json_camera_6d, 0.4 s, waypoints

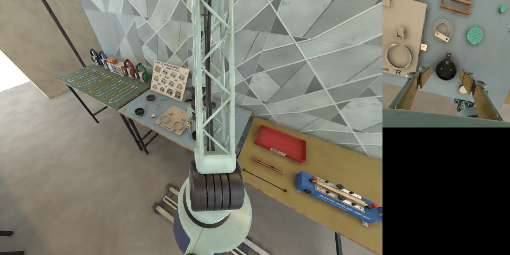R 46 29 947, 0 66 75, 90 32 -29, 92. Base. Camera 792, 0 -66 -75
{"arm": {"position": [0.046, 0.029, 0.947], "rotation": [0.429, -0.678, 0.596, 0.903, 0.320, -0.285], "gripper": 0.092}, "base": [0.000, 0.000, 0.000]}

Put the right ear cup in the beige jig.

{"arm": {"position": [0.044, 0.047, 0.964], "rotation": [0.439, -0.675, 0.593, 0.898, 0.329, -0.291], "gripper": 0.093}, "base": [0.000, 0.000, 0.000]}
